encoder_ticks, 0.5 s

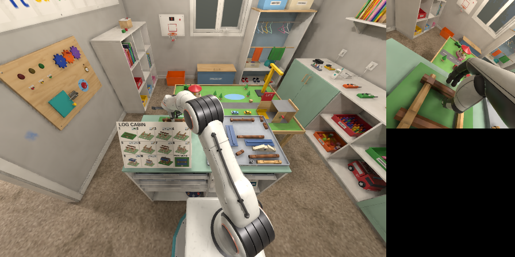R joints -27 45 79 -49 33 55, 767 305 60, 1 0 -100, 100 -7 1, 47, tips 21 32 177, 34 100 178, 9 100 178, -14 55 91, -30 55 84. Torso joints 509. Base. Head 0 48. Camera 21 158 773, 67 0 -74, 0 -100 0
1740,2561,2952,1487,2418,2670,47,21,32,177,34,100,178,9,100,178,-14,55,91,-30,55,84,509,0,0,2048,2049,2593

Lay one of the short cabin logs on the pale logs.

1742,2548,2954,1499,2427,2650,47,21,32,177,34,100,178,9,100,178,-14,57,94,-30,55,84,509,0,0,2048,2047,2593
